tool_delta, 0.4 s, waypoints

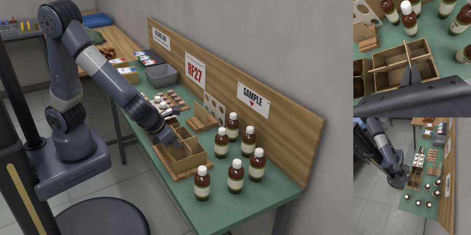R -25 632 789, 50 84 23, 43 -1 -90, 2. Camera 726, -3 55 84, 100 5 0

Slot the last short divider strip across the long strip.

R498500503500500500514
